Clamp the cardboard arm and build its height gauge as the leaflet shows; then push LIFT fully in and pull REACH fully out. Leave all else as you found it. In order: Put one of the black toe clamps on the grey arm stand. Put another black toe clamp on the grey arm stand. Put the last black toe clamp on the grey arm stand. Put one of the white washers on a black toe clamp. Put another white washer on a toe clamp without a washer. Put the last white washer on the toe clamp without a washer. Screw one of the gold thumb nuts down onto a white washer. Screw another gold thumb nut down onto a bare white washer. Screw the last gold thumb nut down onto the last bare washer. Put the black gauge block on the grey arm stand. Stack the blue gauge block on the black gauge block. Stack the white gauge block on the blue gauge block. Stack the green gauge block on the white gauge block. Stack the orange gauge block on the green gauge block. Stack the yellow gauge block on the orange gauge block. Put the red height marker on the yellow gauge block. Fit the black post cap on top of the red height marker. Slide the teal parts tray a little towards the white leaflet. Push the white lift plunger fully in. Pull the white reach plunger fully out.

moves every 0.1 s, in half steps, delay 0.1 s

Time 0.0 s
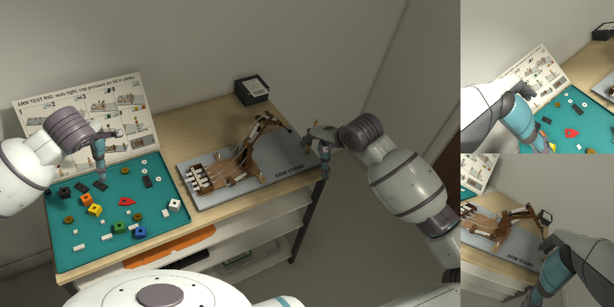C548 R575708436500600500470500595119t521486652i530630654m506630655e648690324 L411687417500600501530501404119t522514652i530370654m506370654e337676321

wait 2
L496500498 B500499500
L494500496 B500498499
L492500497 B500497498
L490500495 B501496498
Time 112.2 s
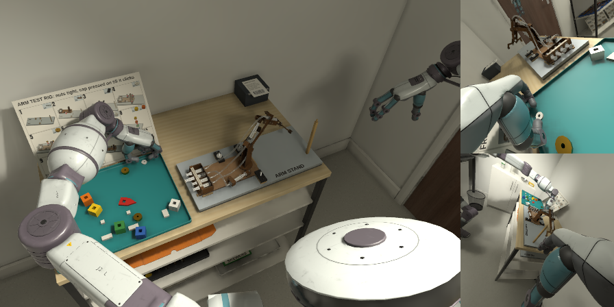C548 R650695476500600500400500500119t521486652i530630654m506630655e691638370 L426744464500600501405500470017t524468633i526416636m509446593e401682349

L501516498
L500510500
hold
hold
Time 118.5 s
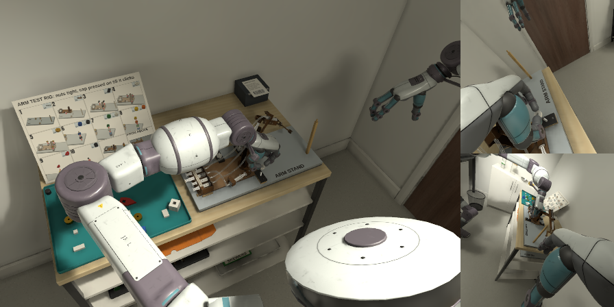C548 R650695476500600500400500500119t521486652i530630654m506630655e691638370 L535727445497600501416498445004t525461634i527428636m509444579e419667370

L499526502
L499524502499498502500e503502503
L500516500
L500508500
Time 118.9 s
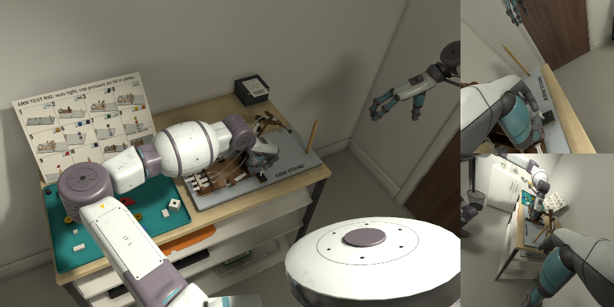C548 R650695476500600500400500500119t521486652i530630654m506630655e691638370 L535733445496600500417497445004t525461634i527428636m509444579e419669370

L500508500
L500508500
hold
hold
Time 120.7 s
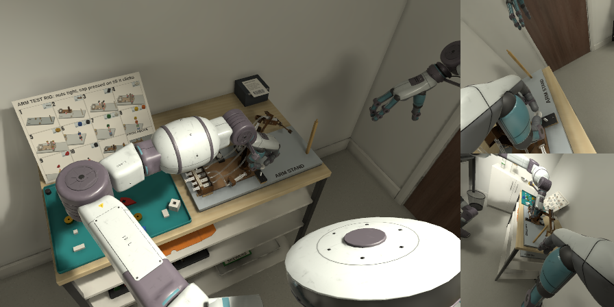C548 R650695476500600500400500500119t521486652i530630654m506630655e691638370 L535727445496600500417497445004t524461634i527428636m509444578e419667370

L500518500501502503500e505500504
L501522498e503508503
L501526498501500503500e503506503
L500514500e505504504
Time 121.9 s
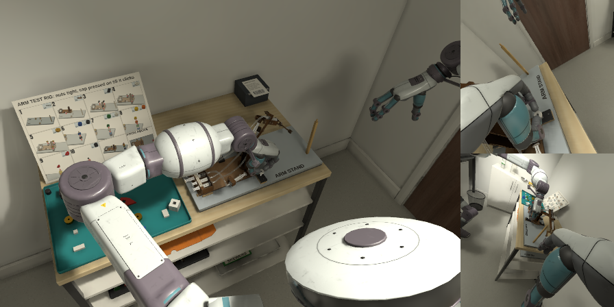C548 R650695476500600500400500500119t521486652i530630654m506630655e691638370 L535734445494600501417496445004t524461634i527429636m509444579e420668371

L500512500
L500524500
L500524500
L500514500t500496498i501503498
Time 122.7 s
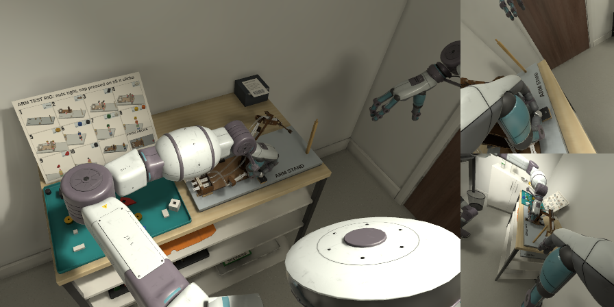C548 R650695475500600500400500500119t521486652i530630654m506630655e691638370 L535739445494600501417496445004t524461634i527428635m509444579e420671371

Li499497500m500500501
Lt500504500i499493500m500501506
L500500500t501506500i499490500m500502509
Lt500505500m500501509
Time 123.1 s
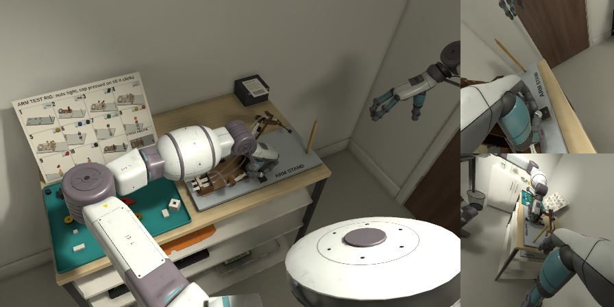C548 R650695476500600500400500500119t521486652i530630654m506630655e691638370 L535739445494600500417495445008t524463634i527425635m509445581e420670371

Lt500502500m500500507
Lt500499500m500499505
hold
hold
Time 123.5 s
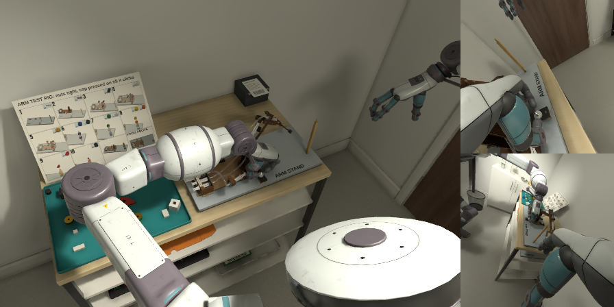C548 R650695476500600500400500500119t521486652i530630654m506630655e691638370 L535739445494600500417495445015t524467634i526417635m509446591e420671371

L500486500
L500472500
L500464500
L500462500e499476497
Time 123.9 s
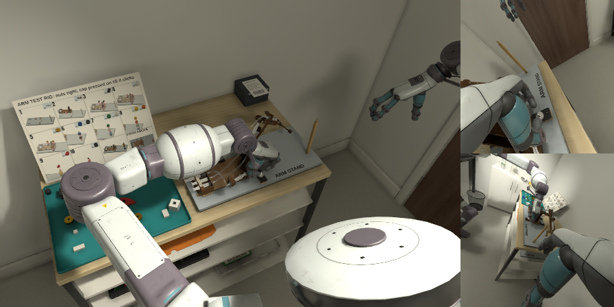C548 R650695476500600500400500500119t521486652i530630654m506630655e691638371 L535736445494600501417495445015t524466634i526417635m509445593e420669371

L499456502
L499452502
L500464500
L500478500
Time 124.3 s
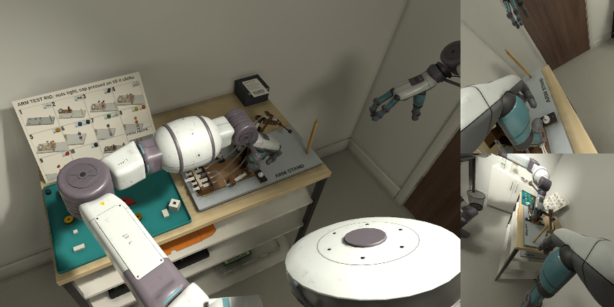C548 R650695476500600500400500500119t521486652i530630654m506630655e691638371 L535726445494600501417495445015t524466634i526417635m509445593e420665371

hold
hold
L500500500
hold
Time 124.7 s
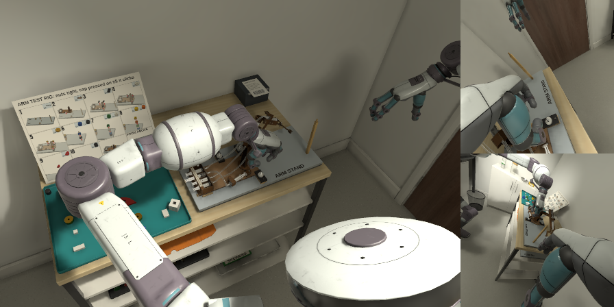C548 R650695476500600500400500500119t521486652i530630654m506630655e691638371 L535723445494600500417495445015t524466634i526417635m509445593e420664371

hold
Lt500501501i500499502m499500501
Lt501508509i499489512m499499514
Lt501524518i501472519m498488538
Lt501536518i503460515m499454556
Lt499535510i507467506m501429546
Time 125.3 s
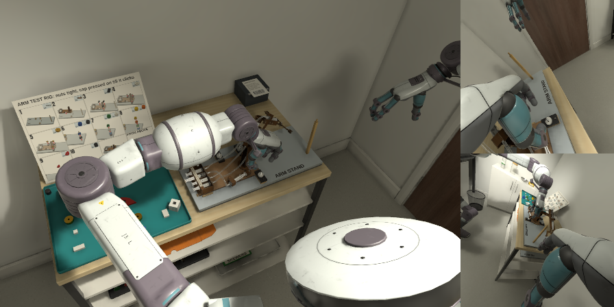C548 R650695476500600500400500500119t521486652i530630654m506630655e691638370 L535723445494600500417495445042t525482648i525396652m507441620e420664371

Lt497525500i507486500m502437522
Lt497512498i505495499m502470503
Lm501488499
hold
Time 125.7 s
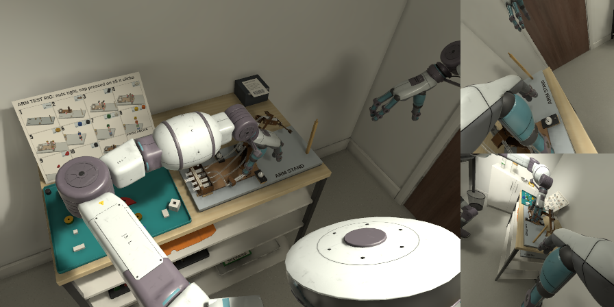C548 R650695476500600500400500500119t521486652i530630654m506630655e691638370 L535723445494600500417495445119t522513652i533373654m509374655e420664371

Lm500496500
L491500490t499497501i500505501m500506500
L474500470t499494501i500508501m500510500
L447498456501498498500t500491501i500511500m500512500e452500450
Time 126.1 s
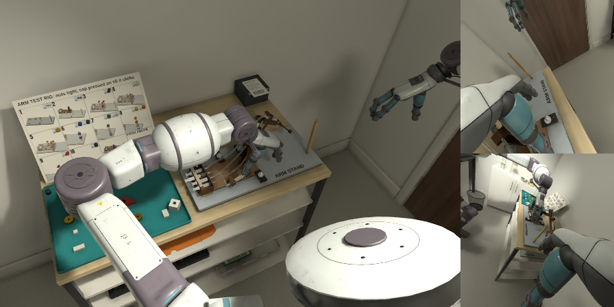C548 R650695476500600500400500500119t521486652i530630654m506630655e691638370 L534723444493600500417495445118t522512652i533374655m509373655e419664370

L423494451t500489501i501510500m500511500e438500431
L406494459499498497500t500489501i501510500m500511500e433506421
L399494473499496497500t500494499i500510500m500511500e437512418
L397494488t500497498i500511500m500511500e447510424
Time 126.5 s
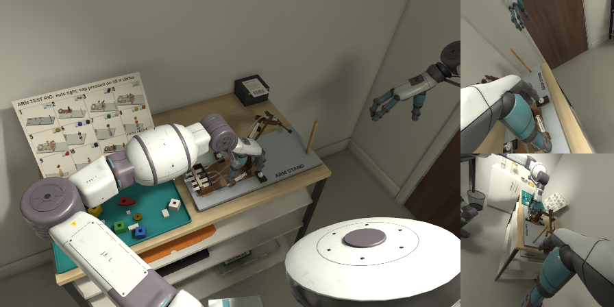C548 R650695475500600500400500500119t521486652i530630654m506630655e691638371 L516722434495600501417497444090t521499655i534388655m509388655e406664356

L395498498498498499500t500495499i500511500m500511500e455508430
L396496507498498499500t500492500i500511500m500511500
L395496513498496499500t500489500i500511500m500511500
L395498517t500489500i500511500m500511500
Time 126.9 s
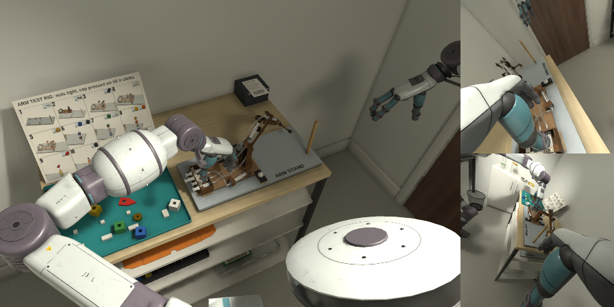C548 R650695475500600500400500500119t521486652i530630654m506630655e691638370 L493721434496600501419498442070t521492653i534401655m509402655e396667340

L395500519500498500500t500489500i500505500m500505500e479508457
L396500522500498500500t500489500i500505500m500505500e483504463
L397498525500496500500t500489500e488504471
L399500525500496500500t500499500i500504500e490506476
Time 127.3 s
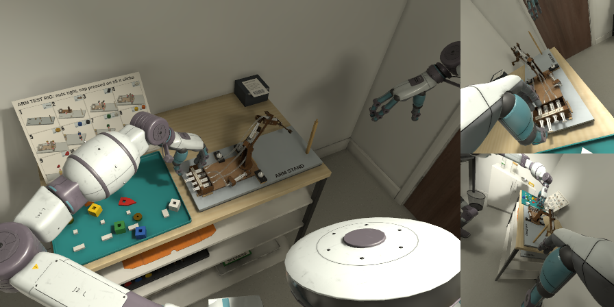C548 R650695476500600500400500500119t521486652i530630654m506630655e691639371 L470721439497600501420499440048t521479653i534410655m509410655e391669330

L399506525498496499500t501490498i499507498m500507498e492508482
L397508525t500499500i500500499m501500500e495508487
L399506525500498500500t500498500i500499500m501500500e495504485
L399510523500498500500t499501501i500496501m500497501e498506495
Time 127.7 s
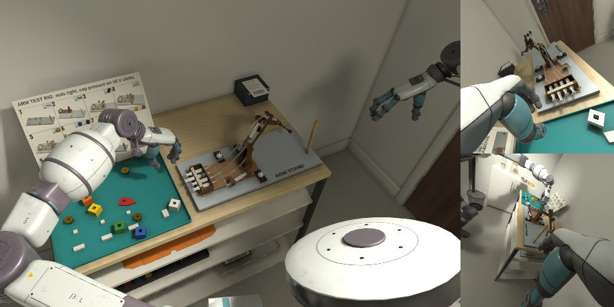C548 R650695476500600500400500500119t521486652i530630654m506630655e691639370 L448722444499600500421499439038t522472653i533414654m509414654e389671325

L402510522501496498500e498508495
L410514519t500499500e499508497
L420512515502498501500m500499500e500502500
L433514511
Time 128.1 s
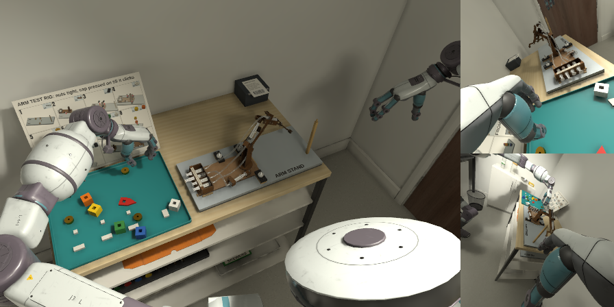C548 R650695476500600500400500500119t521486652i530630654m506630655e691639370 L427724449500600501422501437040t521473653i533412654m509412654e389672324

L443512507499498502500
L455512505
L465508505502498501500
L475508503
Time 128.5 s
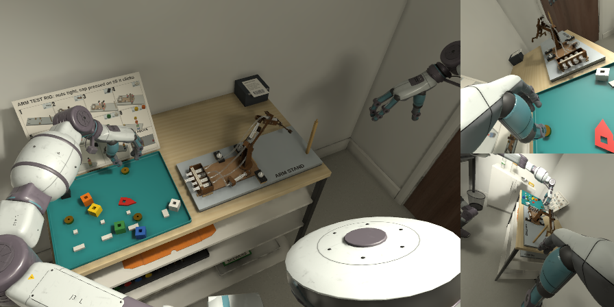C548 R650695476500600500400500500119t521486652i530630654m506630655e691638370 L416727450500600501423501436040t521472653i533412654m509412654e389674325

L480506501
L487504501
hold
L497500501
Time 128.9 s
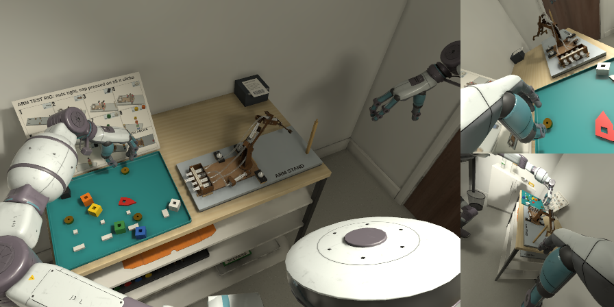C548 R650695476500600500400500500119t521486652i530630654m506630655e691638370 L412728451500600501423501436040t521472653i533412654m509412654e389674325

hold
hold
hold
L500516500
L500534500
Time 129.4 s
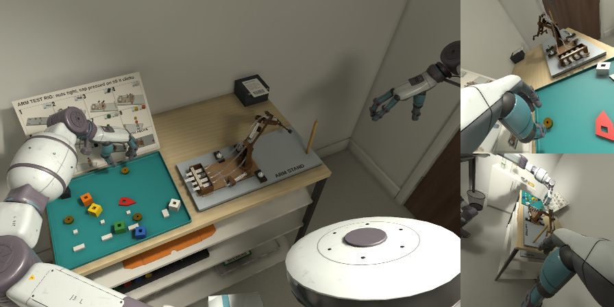C548 R650695476500600500400500500119t521486652i530630654m506630655e691638370 L412728451500600502423501436040t521472653i533412654m509412654e389674325

L500542500
L500542500e500506500
L500536500e500502504
L500530500
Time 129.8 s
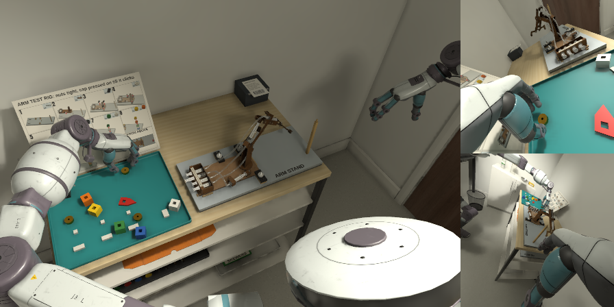C548 R650695476500600500400500500119t521486652i530630654m506630655e691638371 L412737451500600501423501436040t521472653i533412654m509412654e389677325

L500522500
L500516500
L500510500
hold
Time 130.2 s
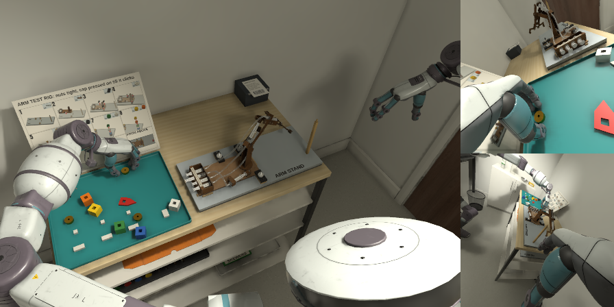C548 R650695476500600500400500500119t521486652i530630654m506630655e691638370 L412742451500600501423501436040t521472653i533412654m509412654e389678325

hold
Lt500497500i500503500m500504500
Lt500495500i500505500m500505500
Lm500505500
Lt500495500i500505500m500505500
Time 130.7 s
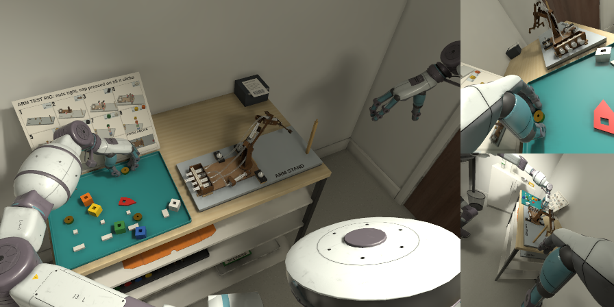C548 R650695476500600500400500500119t521486652i530630654m506630655e691638371 L411742451500600501423501436035t521470653i533415655m509415654e389678325

Lt500495500i500505500m500505500
Lt500495500m500505500
Lt500495500i500505500m500505500
Lt500494500i500505500m500505500
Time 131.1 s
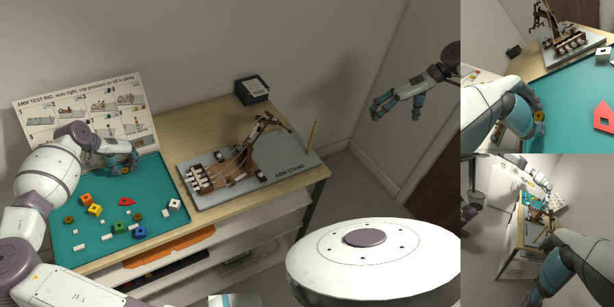C548 R650695475500600500400500500119t521486652i530630654m506630655e691638371 L411742451500600501423501436025t521467654i533421655m509421655e389678325

Lt500494500i500505500m500505500
Lt500498499i501500500m500505500
Li500499500m500505500
Lt500493498i500503499m500501499
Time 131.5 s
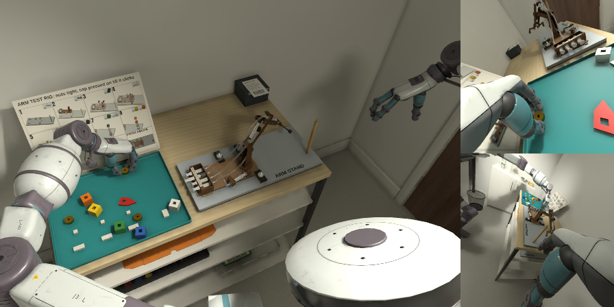C548 R650695475500600500400500500119t521486652i530630654m506630655e691638370 L412742451500600501423501436020t521465654i534423655m509427655e389678325

Lt501486497i499507498m500503498
Lt502479495i499510497m499506496
Lt502478494i498510497m499508496
hold
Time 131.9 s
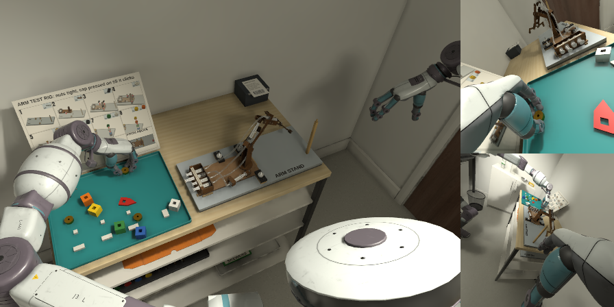C548 R650695475500600500400500500119t521486652i530630654m506630655e691638371 L411742451500600501423501436017t521463653i534424655m509427654e389678325

L500498500t502481495
L500492500
L500486500
L500482500
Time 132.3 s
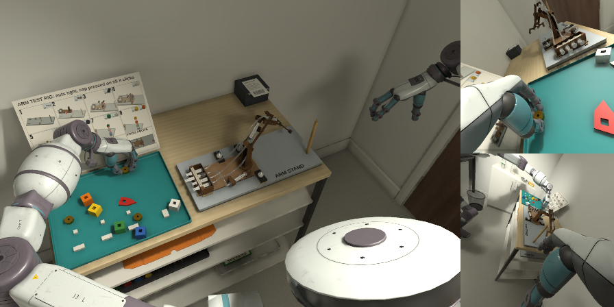C548 R650695476500600500400500500119t521486652i530630654m506630655e691638370 L412741451500600501423501436016t521462653i534423655m509427654e389678325

L500474500
L500462500
L500452500
L500452500
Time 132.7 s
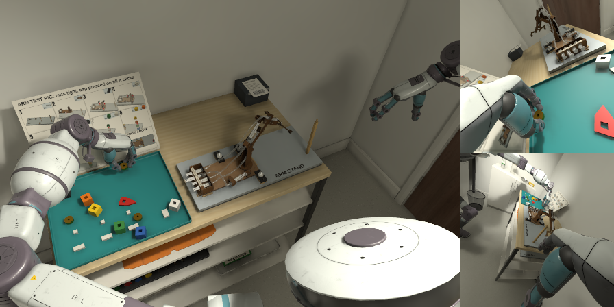C548 R650695476500600500400500500119t521486652i530630654m506630655e691638370 L411734451500600502423501436016t521462653i534423655m509427654e389676325

L500466500498500499500
L500484500
hold
hold
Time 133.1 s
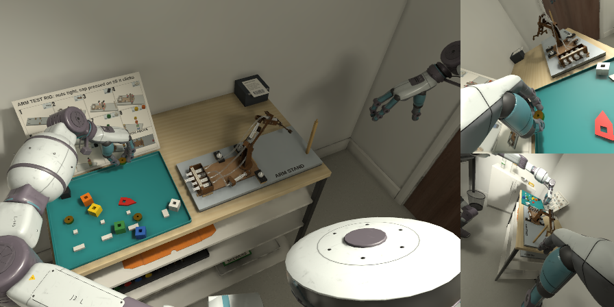C548 R650695476500600500400500500119t521486652i530630654m506630655e691638370 L412728451500600501423501436016t521462653i534423655m509427654e389675325

hold
L528498505500492500500e499490497
L560494512500484500500e500488500
L587490514500478500500e500492500
L599488517501472498500e501488503
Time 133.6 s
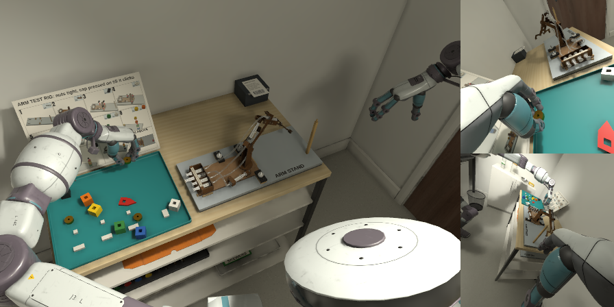C548 R650695475500600500400500500119t521486652i530630654m506630655e691638371 L418728452500600500427500431016t521462653i534423655m509427654e389673325

L605490517501472498500e504484510
L607484518501472498500
L608486516499472497500
L605486517499472497500
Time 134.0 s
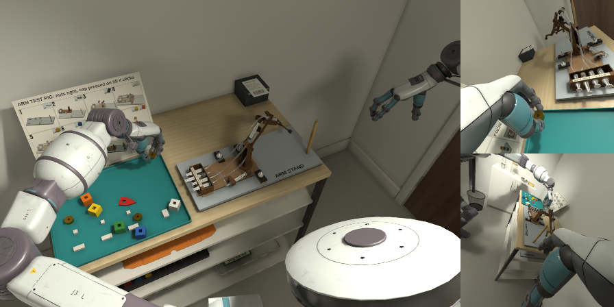C548 R650695476500600500400500500119t521486652i530630654m506630655e691638370 L440725456501600500443501418016t521462653i534423655m509427654e390670328

L607486518501472498500e517480537
L605488517501470498500e524476547
L605488517501472498500e527478550
L603488517503474499500e533480557
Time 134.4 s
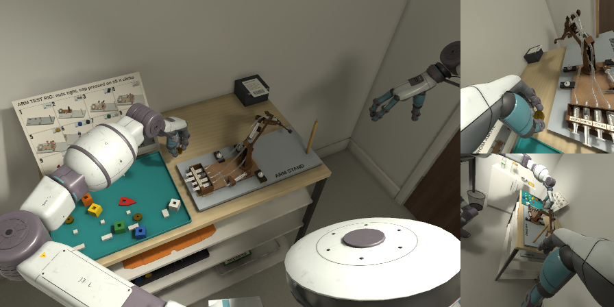C548 R650695476500600500400500500119t521486652i530630654m506630655e691639371 L463722459503600499463500407016t521462653i534423655m509427654e394666337

L592496514500474500500e535486558
L581498514501478498500e533484550
L568500513501482498500t501482494i498511496m500507497e531490545
L556500510503484499500e529494540
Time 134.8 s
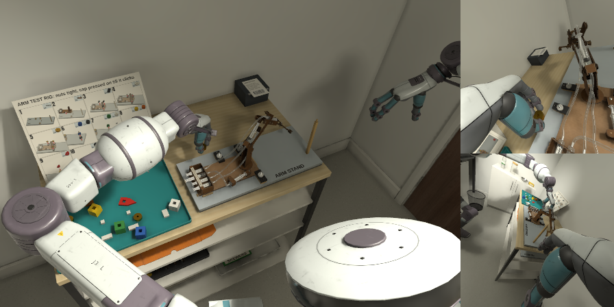C548 R650695476500600500400500500119t521486652i530630654m506630655e691638370 L484721463504600500481501402016t521462653i534423655m509427654e402663349

L543508505500488500500
L534506506500492500500
L524506504500494500500
L516504502502496501500
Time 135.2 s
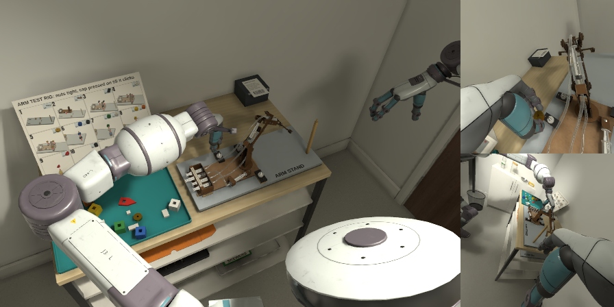C548 R650695476500600500400500500119t521486652i530630654m506630655e691638371 L494722465504600501490501400016t521462653i534424654m509427654e407662356

L510504502502498501500
L504502500500498500500
hold
hold
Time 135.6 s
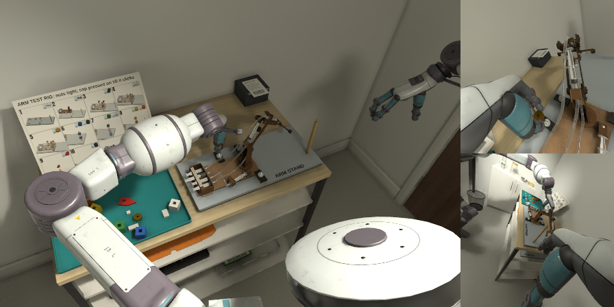C548 R650695476500600500400500500119t521486652i530630654m506630655e691638371 L497722465504600501493502400016t521462653i534424654m509427654e408662358

hold
L500510500
L500522500
L500526500501500503500
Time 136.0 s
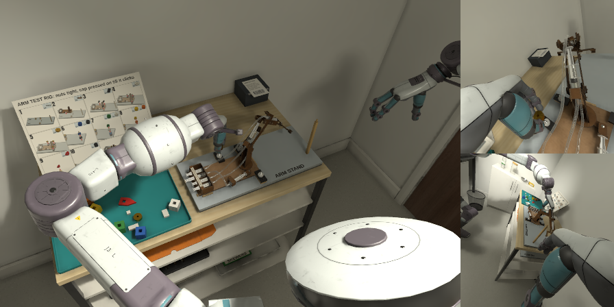C548 R650695475500600500400500500119t521486652i530630654m506630655e691638371 L497724465504600501493502400016t521462653i534424654m509427654e408662358

L502522501e501504503
L503516499e503498503
L501510498
L500506500
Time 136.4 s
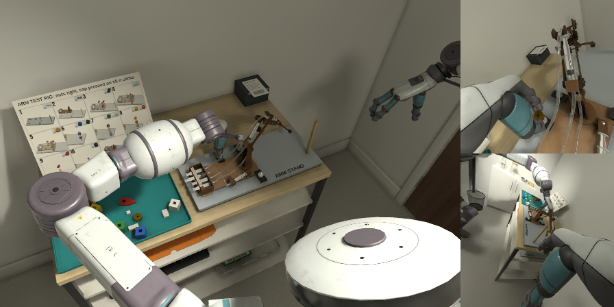C548 R650695476500600500400500500119t521486652i530630654m506630655e691639371 L497728465503600502493502400016t521462653i534424654m509427654e409664359

L498506499
L500504500
hold
hold
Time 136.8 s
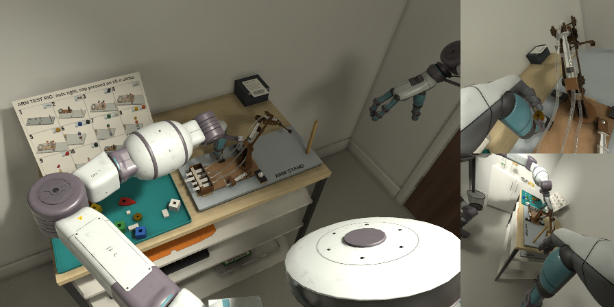C548 R650695476500600500400500500119t521486652i530630654m506630655e691638370 L497729465503600502493502400016t521462653i534424654m509427654e409664359

hold
L500504500
L500508500
L500510500
L500508500
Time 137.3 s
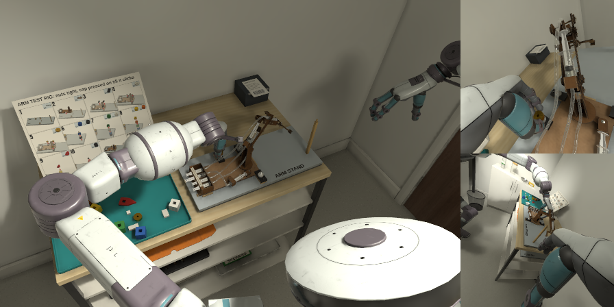C548 R650695476500600500400500500119t521486652i530630654m506630655e691638370 L497730465503600502493502400016t521462653i534424654m509427654e409665359

hold
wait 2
Lt501491498i499506499m500504499
Lt500501500i500501500m500501500
Li500499500m500499500
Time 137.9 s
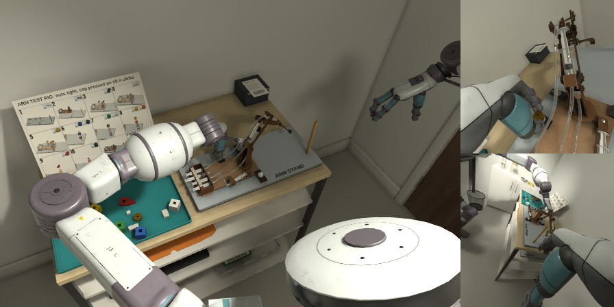C548 R650695476500600500400500500119t521486652i530630654m506630655e691638370 L497731465503600502493502400017t521463653i534424655m509427654e409665359

L501500498
Lt500500499i500499500m500499500
Lt500501500i500499500m500499500
L500500500t500504500i500496500m500496500
Li499496499m500496499
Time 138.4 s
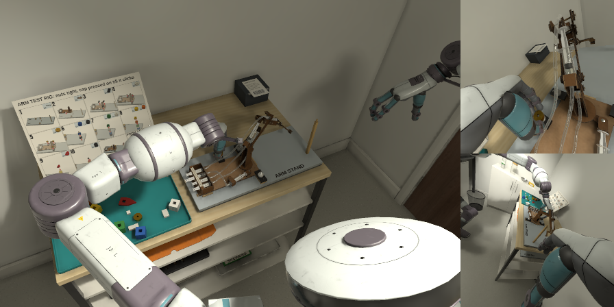C548 R650695476500600500400500500119t521486652i530630654m506630655e691638371 L497731465503600502493502400021t521465653i534421655m509425654e409665359

Lt500502500i500498499m500496499
Lt500499500m500496500
L500502500499498502500t501495500i500503500m500501501
L502504501498492504500t501494500
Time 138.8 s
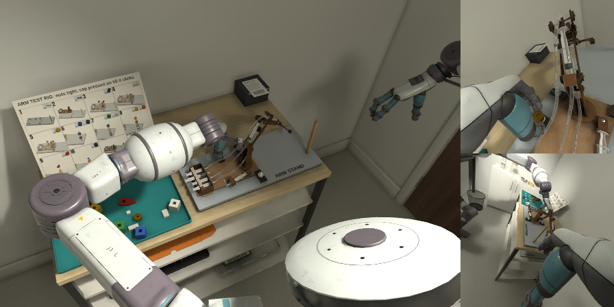C548 R650695476500600500400500500119t521486652i530630654m506630655e691638370 L497731465503600502493502400027t521467653i534418654m509420654e409665359

L504504502498492504500i500503500
Lt500496499i500501500m500502499
L502502501499516502500t501487497i499505499m500506498
L502502501499546502500t503479494i499509498m499509496e490494487
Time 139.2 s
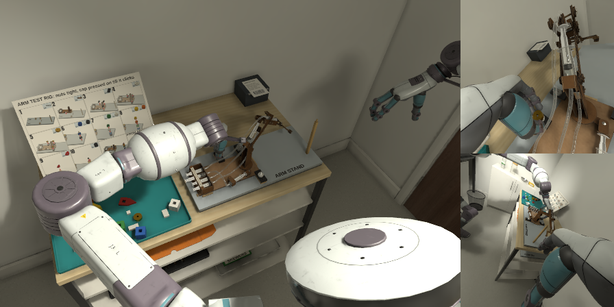C548 R650695476500600500400500500119t521486652i530630654m506630655e691638371 L497732465501600501497501400021t521464653i534421654m509422654e410665360

L499500502500564500500t503481495i499507498e486488481
L499500502501568498500t502483495m500507497
L501500503501566498500t501487496i499504498m500505498
L503500503501564498500t500489497i499503499m500504499
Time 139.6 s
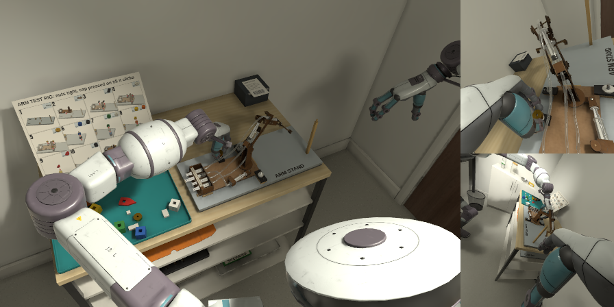C548 R650695475500600500400500500119t521486652i530630654m506630655e691638371 L497732465499600501457500410017t522461653i533423654m508424653e408664358

L503500503499562497500t500490497e506540511
L503500503499566497500e512572518
L503500503498572499500t500490498i500503500m500503499e525586530
L504500502500580500500t500490498i500502500e541580543
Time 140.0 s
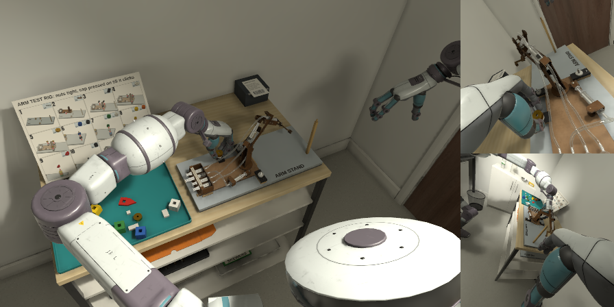C548 R650695475500600500400500500119t521486652i530630654m506630655e691638370 L497732465500600501420500440018t522462653i533423654m508425654e409674360

L504500502500590500500t500491498
L504500502498578499500t500495499i500501500m500501500
L504500502498550499500t500500499i500500499m500501500
L504500500498504499500t500501500i500499500m500499500
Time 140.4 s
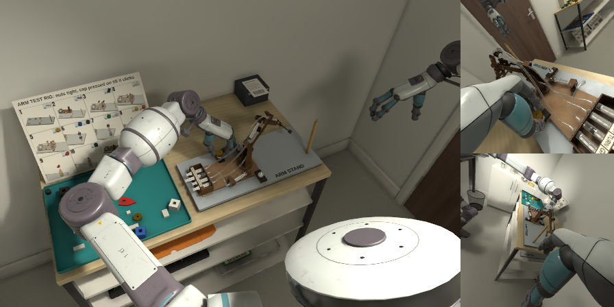C548 R650695476500600500400500500119t521486652i530630654m506630655e691638370 L497732465500600502400500496018t522462653i533423654m508424654e418686369

L502500501497450501500
L500500500499420502500t499499500i500498500m500498500
L501500498500418500500t500500499i500498500m500498500e450478449
L501500498501424498500i500498500m500498500
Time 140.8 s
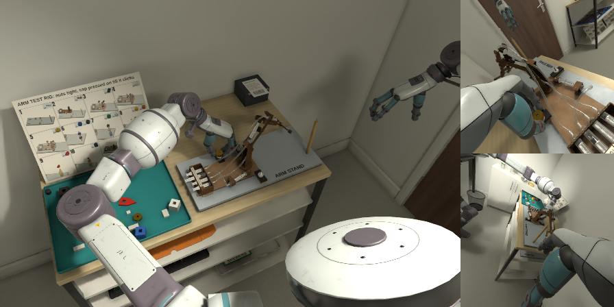C548 R650695476500600500400500500119t521486652i530630654m506630655e691638370 L497732465499600500404499471022t522465654i534422654m508423654e414686365

L500498500503428499500t501500499i500499500m500498500
L500500500503430499500e477474473
L500498500503430499500
L501500498502430501500t501500500
